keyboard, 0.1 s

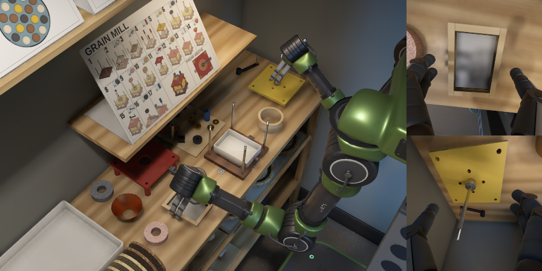R 328 1285 1450, -16 93 32, -63 15 -76, 115, tips 0 -67 145, 12 65 147, -12 65 147. L -33 1376 915, -18 98 11, 55 0 84, 118, tips 0 68 146, 12 -67 146, -12 -67 146. Base. Camera 1427, 1 76 65, 100 -1 0

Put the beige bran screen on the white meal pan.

L> f9
